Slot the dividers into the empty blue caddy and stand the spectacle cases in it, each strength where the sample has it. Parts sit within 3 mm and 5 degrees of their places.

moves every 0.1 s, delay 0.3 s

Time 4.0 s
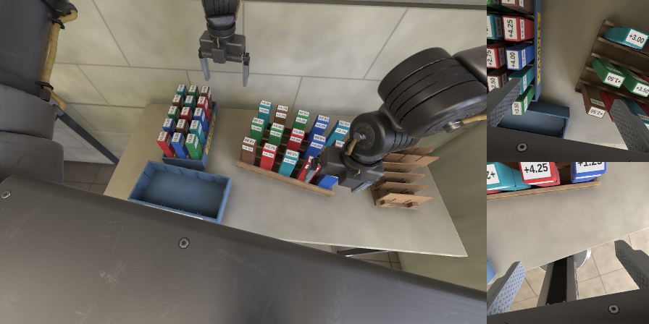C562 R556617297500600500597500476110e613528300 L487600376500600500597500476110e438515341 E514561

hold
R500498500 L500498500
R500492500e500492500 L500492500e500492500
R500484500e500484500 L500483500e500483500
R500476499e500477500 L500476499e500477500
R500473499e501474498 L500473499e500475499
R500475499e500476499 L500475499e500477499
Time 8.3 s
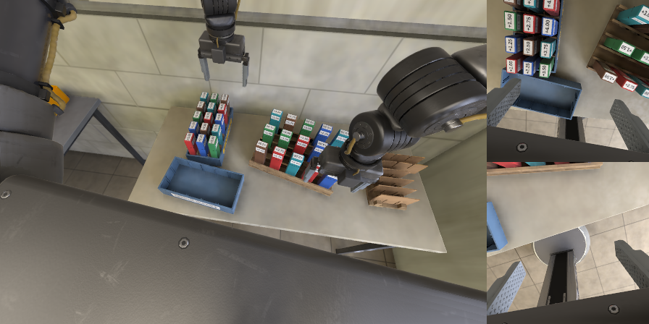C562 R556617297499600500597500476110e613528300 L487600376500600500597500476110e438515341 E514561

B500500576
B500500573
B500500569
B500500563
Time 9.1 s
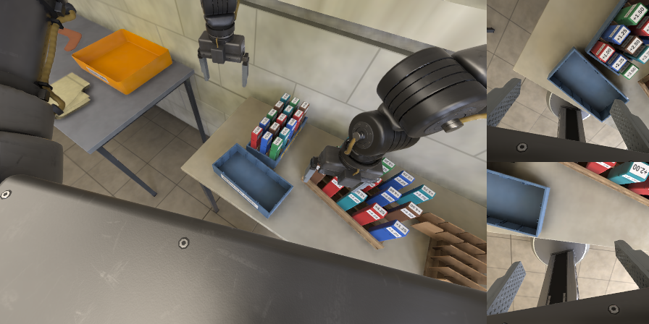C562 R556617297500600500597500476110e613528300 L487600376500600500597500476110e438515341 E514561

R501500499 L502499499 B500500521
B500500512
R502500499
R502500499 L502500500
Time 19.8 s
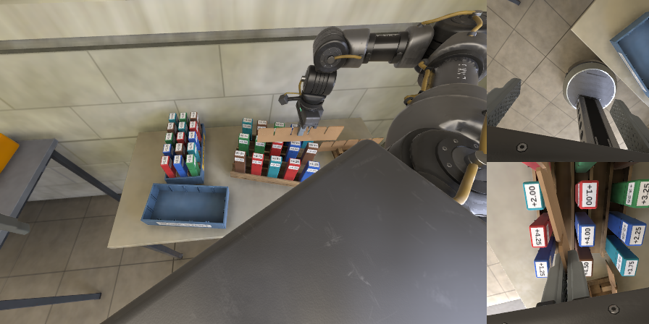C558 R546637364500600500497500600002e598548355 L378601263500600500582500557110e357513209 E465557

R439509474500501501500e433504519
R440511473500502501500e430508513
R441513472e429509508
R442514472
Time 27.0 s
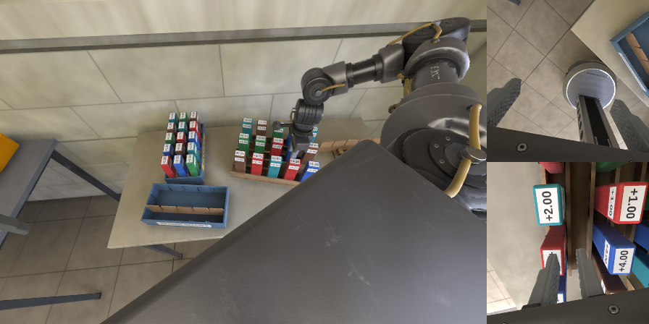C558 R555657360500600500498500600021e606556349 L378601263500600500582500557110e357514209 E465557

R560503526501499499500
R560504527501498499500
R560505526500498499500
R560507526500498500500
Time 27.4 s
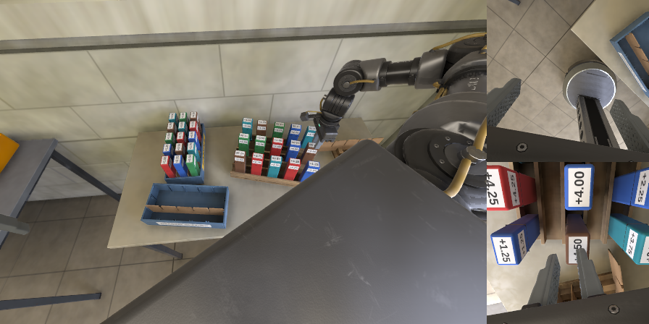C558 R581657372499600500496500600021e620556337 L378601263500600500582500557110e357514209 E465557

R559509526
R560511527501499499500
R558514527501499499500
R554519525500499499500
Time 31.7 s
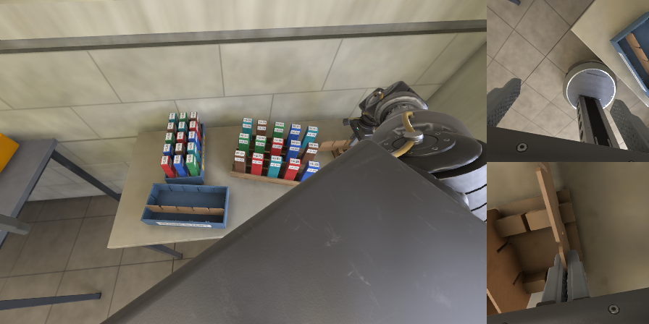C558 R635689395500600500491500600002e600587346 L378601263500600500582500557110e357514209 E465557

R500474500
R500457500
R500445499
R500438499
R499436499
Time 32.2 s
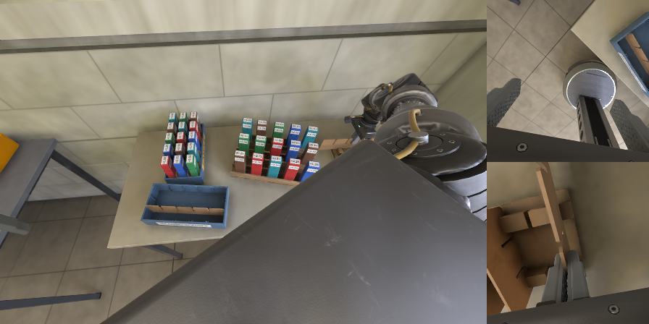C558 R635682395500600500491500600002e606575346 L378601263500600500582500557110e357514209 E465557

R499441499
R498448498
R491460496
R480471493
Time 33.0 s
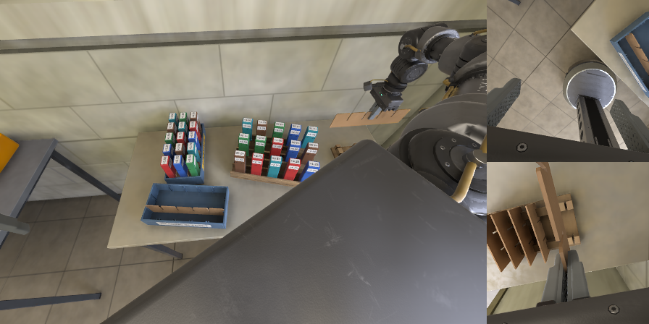C558 R626640392500600500491500600002e623554334 L378601263500600500582500557110e357514209 E465557

R439493477499502501500
R438495478499502501500
R438496478
R437496477499501501500
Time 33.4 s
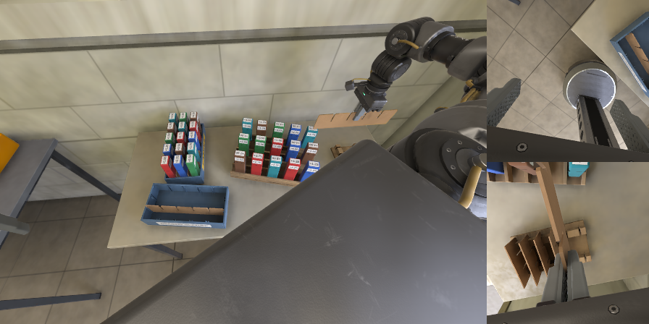C558 R605636384501600501492499600002e626554330 L378601263500600500582500557110e357514209 E465557

R437497476499502501500e480493523 Le500500499
R436498476499502501500e474490527
R438497478499502501500
R438499476499502500500
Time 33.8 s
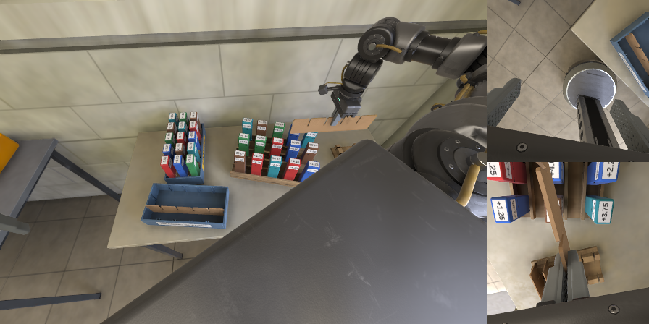C558 R579634374501600501495499600002e620552337 L378601263500600500582500557110e357514209 E465557

R437500476e455485535
R438500477499501501500e448482533
R438499477499502501500
R438500476
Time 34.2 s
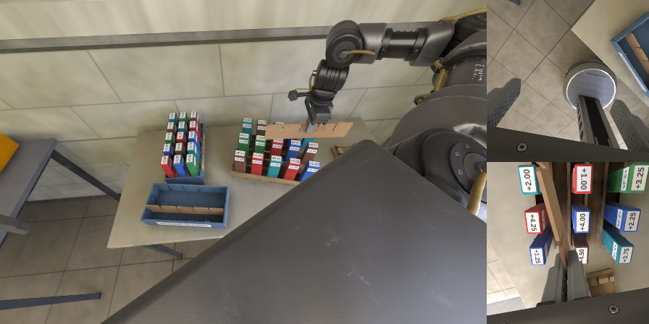C558 R553633365501600501497499600002e605546350 L378601263500600500582500557110e357513209 E465557

R438501476499502500500
R439502477
R437502477500501501500
R438502476500502501500e427497508
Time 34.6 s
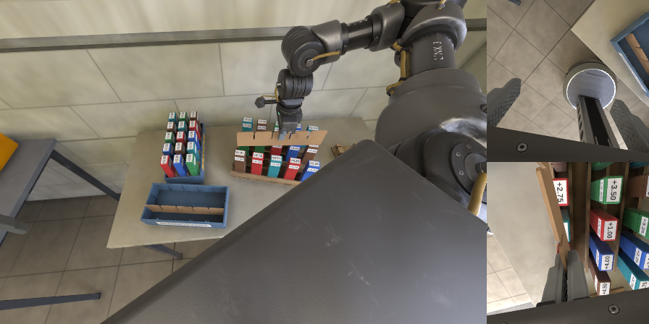C558 R527632355500600501499499600002e578541363 L378600263500600500582500557110e357513209 E465557

R439502476e428497502
R439503477e429498496
R439504477500501501500e429493489
R440504477500502501500e432494484
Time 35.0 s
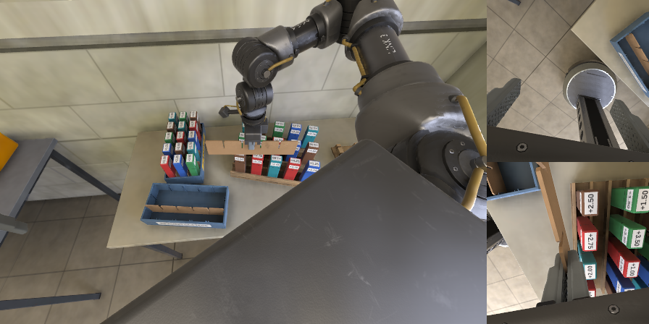C558 R500634345500600500502500600002e547541367 L378601263500600500582500557110e357513209 E465557

R440505478500502500500e438502482
R439506478e441508479
R441509478500501501500e444510475
R443512478500501501500e449511473
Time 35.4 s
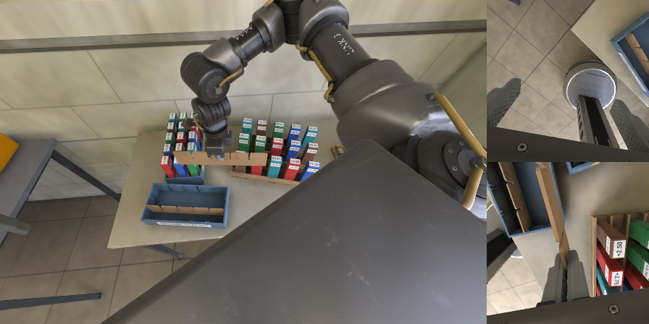C558 R474636336500600500504500600002e518540361 L378601263500600500582500557110e357514209 E465557

R454515482
R465520487
R481528494
R495539499
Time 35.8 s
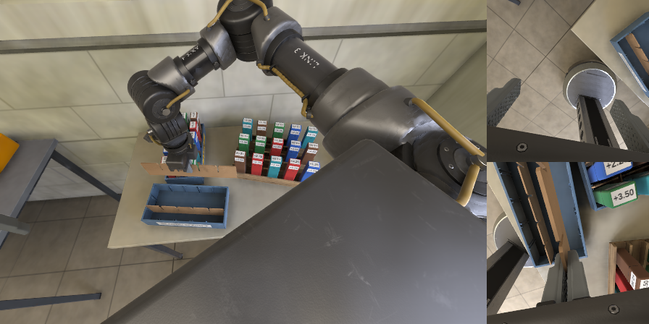C558 R450640326500600500505500600002e496545350 L378601263500600500582500557110e357513209 E465557

R502548501
R502551501
R501541501
R500527500
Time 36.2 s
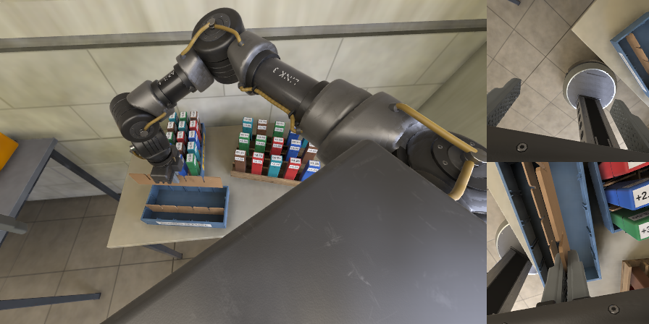C558 R442653324500600500505500600002e491557346 L378600264500600500582500557110e358513209 E465557

R500513499
R501504500
hold
hold
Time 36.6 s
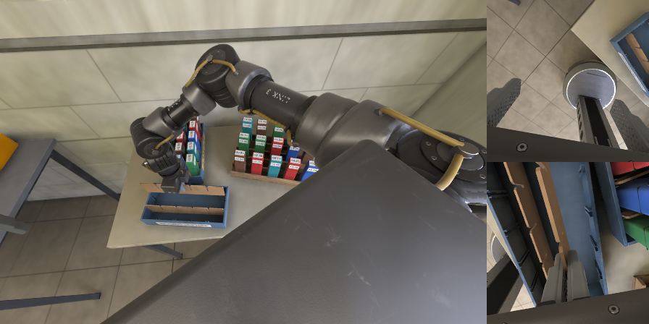C558 R443669324500600500505500600002e490567344 L378600263500600500582500557110e358513209 E465557

R500504499500500502500
R499508499500500504500
R499509499
R500508500
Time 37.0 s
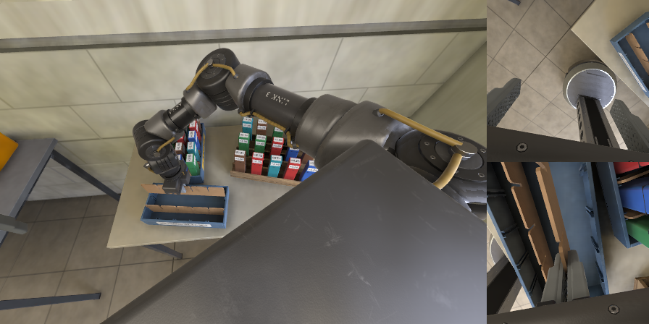C558 R443670324500600500505500600002e490567344 L378600263500600500582500557110e357513209 E465557

R502507500
R503506500 L500500500
R502505500
R501506500
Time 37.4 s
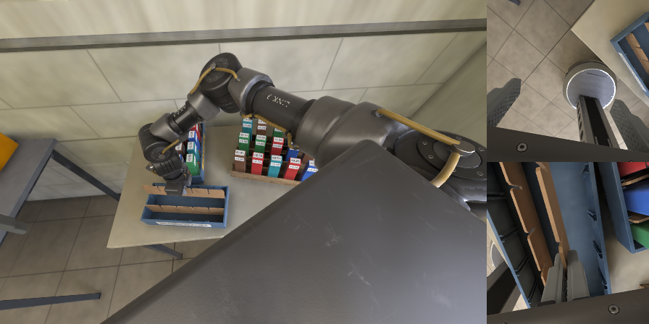C558 R442674324497600500505500600002e491570344 L378600263500600500582500557110e357513209 E465557

R500509500500500499500
R499511500500500498500
R499515500500500497500
R499518500
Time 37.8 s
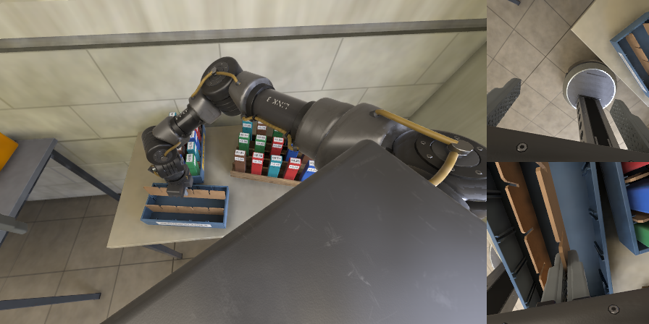C558 R443676324497600500505500600002e491573344 L378600263500600500582500557110e357513209 E465557

R499519500
R500518500500500500500
R500513500
R500509500
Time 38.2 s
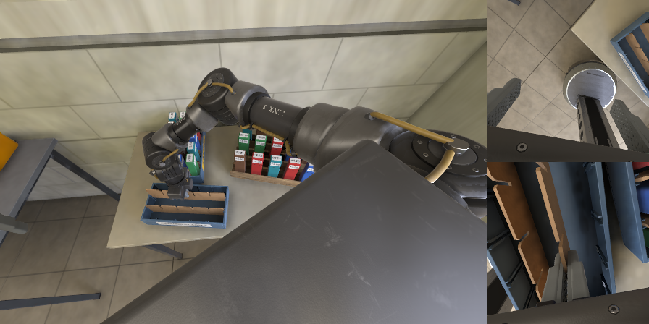C558 R443683324500600500505500600002e489578340 L378600264500600500582500557110e357513209 E465557

R500505500
R500503500
hold
hold
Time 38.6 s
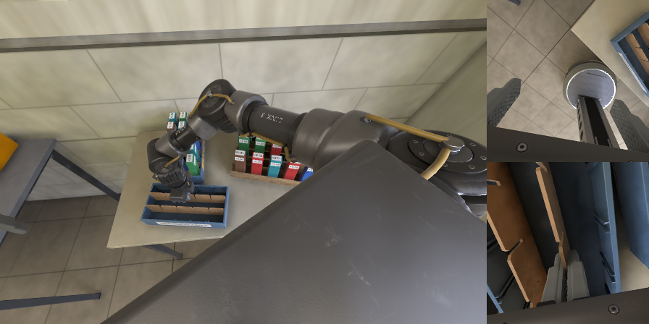C558 R442689324500600500505500600002e489582338 L378600263500600500582500557110e357513209 E465557

hold
R501500500500500500519
hold
hold
hold
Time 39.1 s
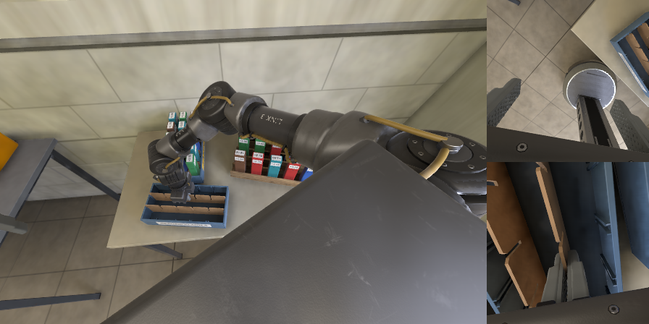C558 R442689324500600500505500600002e489582338 L378600263500600500582500557110e357513209 E465557

hold
hold
R500494500e498493500
R500482500
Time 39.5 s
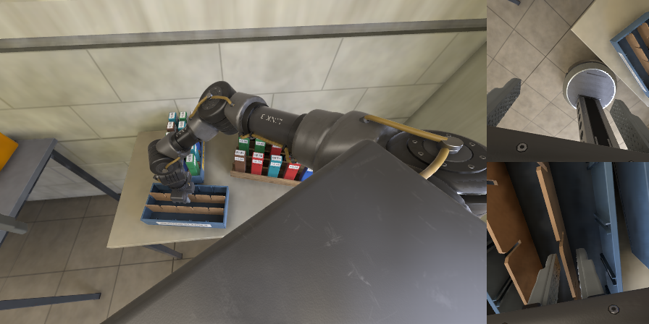C558 R443689324500600500505500600021e489582338 L378600263500600500582500557110e357513209 E465557

R502469500
R506459501
R518456505500496500500
R538461510500488500500e527465530
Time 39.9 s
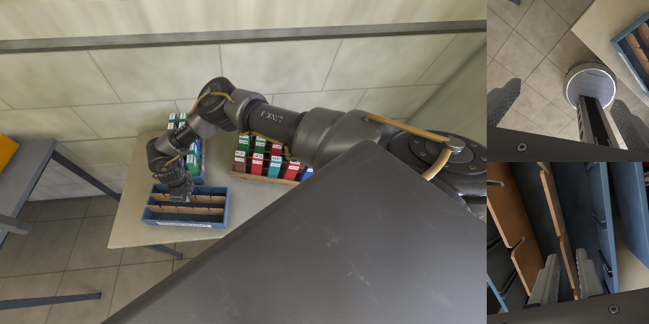C558 R443683324500600500505500600021e489577341 L378601263500600500582500557110e357514209 E465557

R553470513500479499500e538465533
R560477515499472499500
R564481516499468499500
R564485516499466499500
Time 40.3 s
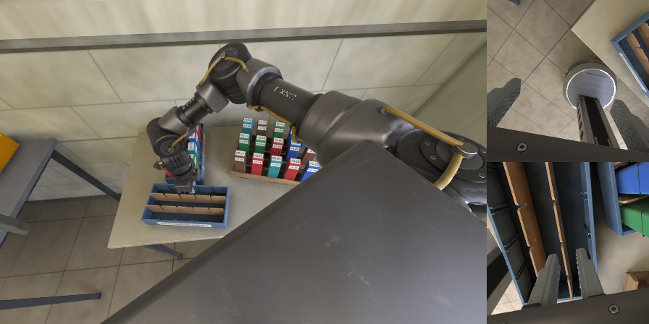C558 R456667327499600501489499599021e500563352 L378601264500600500582500557110e357514209 E465557

R565487515500465499500
R565489515500465499500e562490519
R564491515500466500500e568494515
R565492516499465500500e576502509 Le500500501
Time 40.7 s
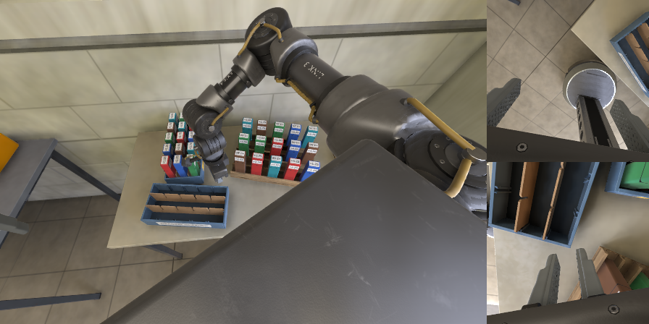C558 R483659334500600500443500582021e523554363 L378601263500600500582500557110e357514209 E465557

R564493516500465499500e577503503
R565495515500465499500e580504496
R563496515500467500500e582503488
R559497514500470500500e576501482
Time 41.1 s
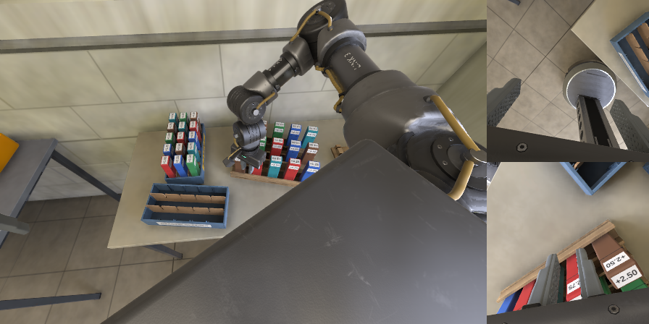C558 R511656341500600500410500544021e555554367 L378601263500600500582500557110e357514209 E465557

R550497512500478499500
R536499509500488499500
R521500505500495500500
R508500502
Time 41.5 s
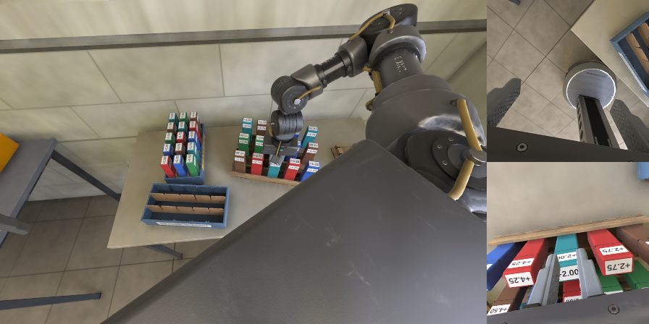C558 R535654346500600500400500504021e586554361 L378601263500600500582500557110e357514209 E465557

hold
hold
hold
B500500502
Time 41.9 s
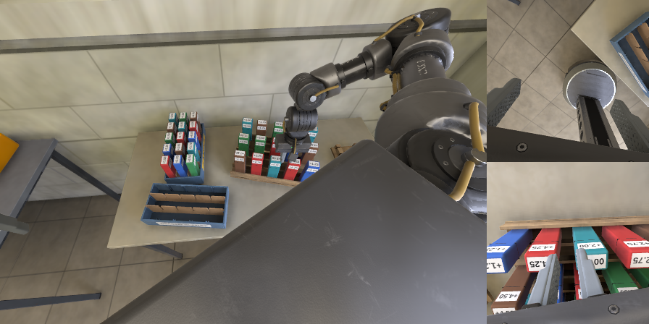C558 R541654348499600500400499499021e593554358 L378601263500600500582500557110e357514209 E465557

B500500507
B500500510
B500500507
hold
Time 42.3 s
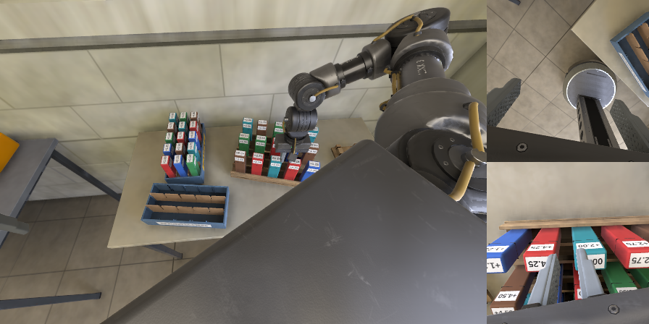C558 R541654348500600500400500499021e592554358 L378601263500600500582500557110e357514209 E465557

hold
hold
R512500503500498500500
R525500506500495500500
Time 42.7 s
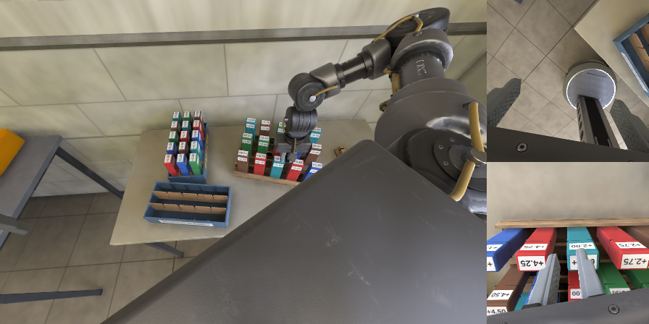C558 R541654348500600500400500499021e593554358 L378601264500600500582500557110e357514209 E465557

R541501509500487500500e546505472
R553501512500477500500
R562502515500470500500
R564503516500467500500
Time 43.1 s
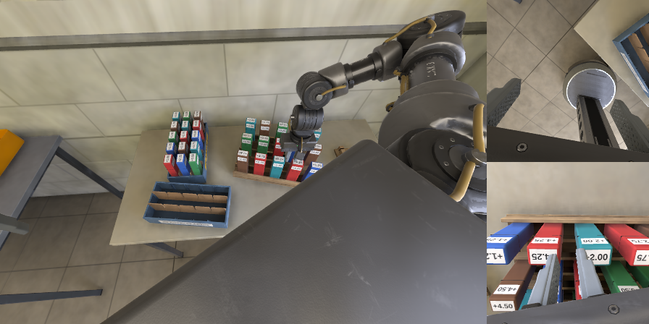C558 R551654350500600500400500490021e604555351 L378601263500600500582500557110e357514209 E465557

R564504516500465500500
R563505515500464500500
R562506515500464500500
R562507515501465500500
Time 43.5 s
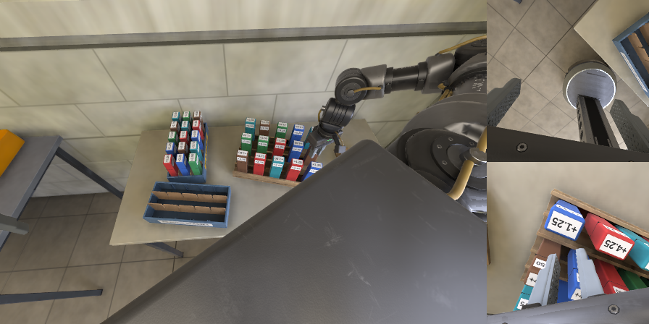C558 R577656357500600499415499447021e623556333 L378601263500600500582500557110e357514209 E465557

R563508516501466500500
R564510516500465500500e507502486
R562512516500465499500
R561515516501466499500
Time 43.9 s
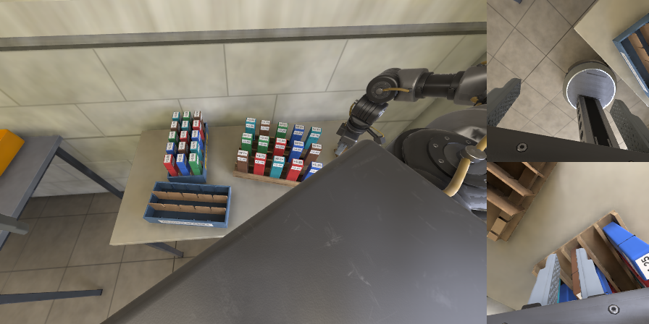C558 R604659363499600500452499412021e632555321 L378601264500600500582500557110e357514209 E465557

R555520514501473500500
R548524512500481500500
R532524509500489499500
R515520505501495499500
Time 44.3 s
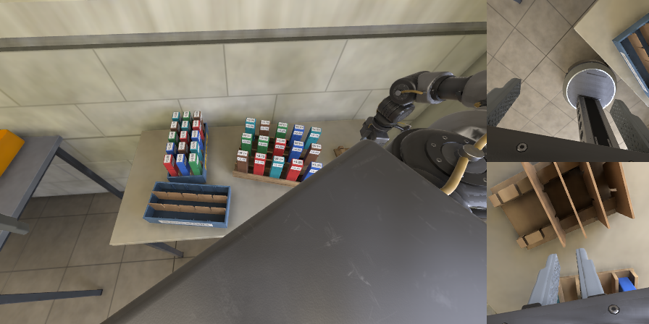C558 R630665369499600500496500400021e631556322 L378601263500600500582500557110e357514209 E465557

R505513501
hold
R499500499500500500500
hold
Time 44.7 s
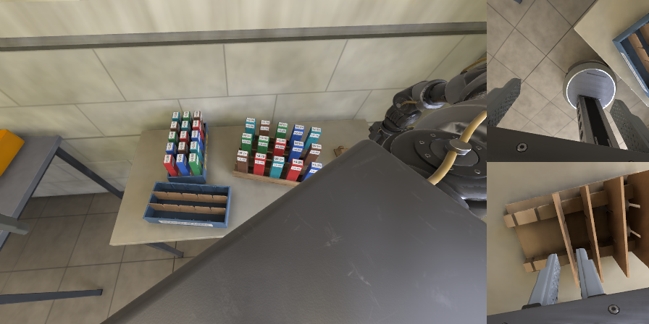C558 R640674372500600500507500400021e626558329 L378601263500600500582500557110e357514208 E465557

hold
hold
hold
R499500500
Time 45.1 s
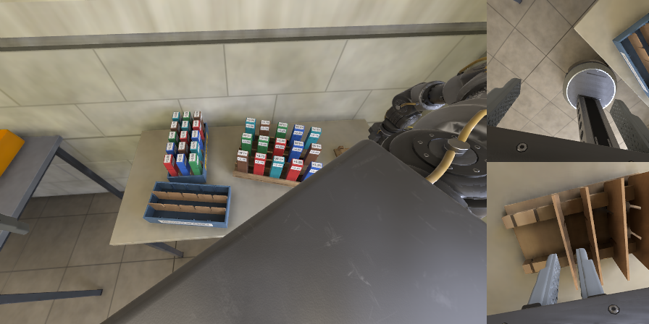C558 R640674372500600500507500400021e626558330 L378601264500600500582500557110e357514209 E465557

R499500500
hold
hold
R500510501
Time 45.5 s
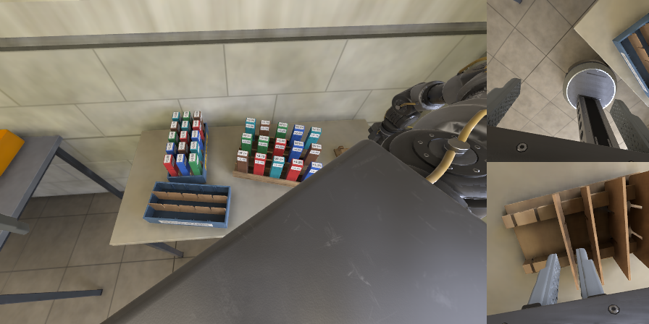C558 R639674372500600500507500400021e626558330 L378601263500600500582500557110e357514209 E465557

R499520501
R499527501
R500529500e486521512
R500525499e490521507
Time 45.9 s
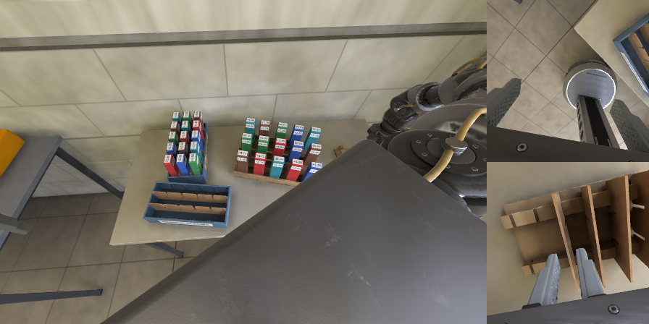C558 R639678372500600500507500400021e623560333 L378601264500600500582500557110e357514209 E465557

R501519498
R500509500
hold
hold
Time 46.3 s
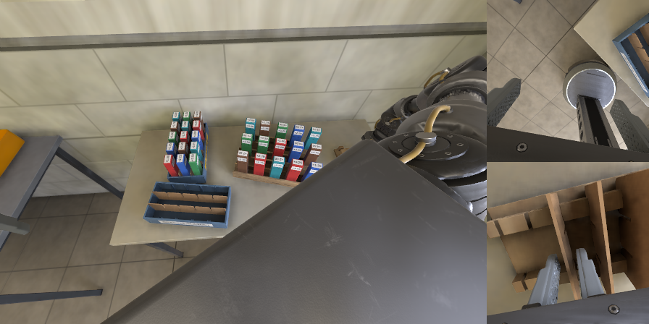C558 R639689372500600500507500400021e618568337 L378601263500600500582500557110e357514209 E465557

R500499500500500500478
hold
R500500499
hold
hold
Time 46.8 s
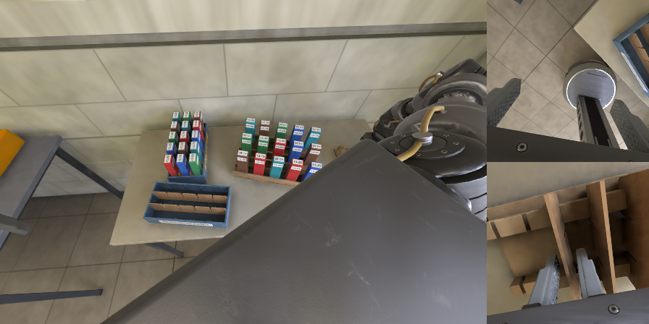C558 R639689372500600500507500400015e618569337 L378601263500600500582500557110e357514209 E465557

R500500500
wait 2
R500488500
R500475500
R497459499
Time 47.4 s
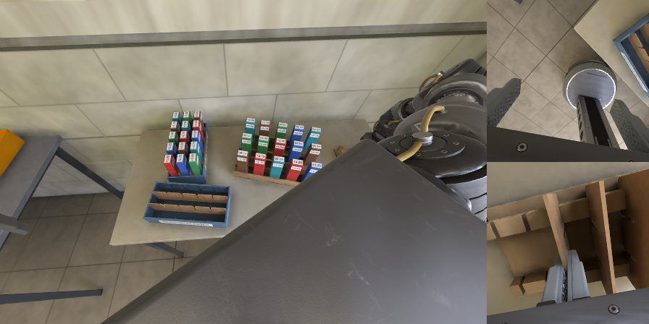C558 R639689372500600500507500400002e618569337 L378601263500600500582500557110e357514209 E465557

R491448498
R478445494
R463451490499498500500
R452459488499495500500
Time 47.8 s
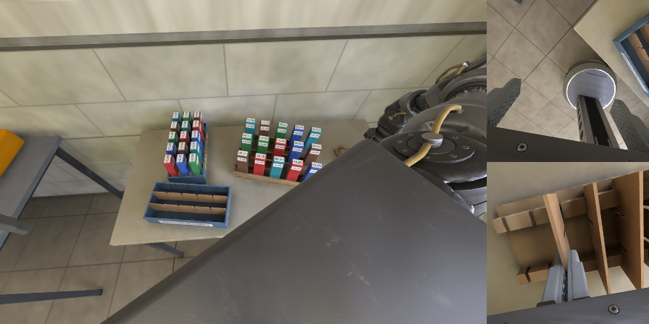C558 R637673372500600500507500400002e627558329 L378601263500600500582500557110e357514209 E465557

R446466488499493500500
R441472487500491500500
R440477486500489500500
R439480485499487500500
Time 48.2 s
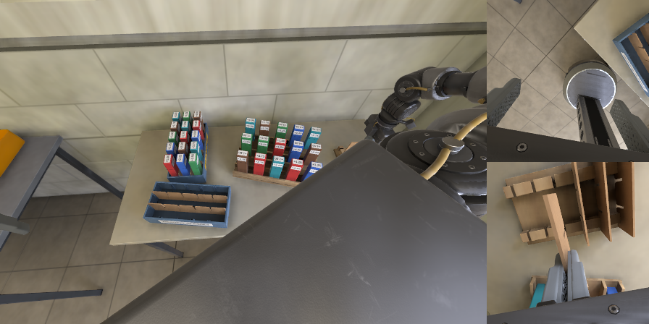C558 R622657368500600500511500401002e633552319 L378601264500600500582500557110e357514209 E465557

R437482485499486501500
R436485485499487501500
R437488485499487500500
R437490485500487500500
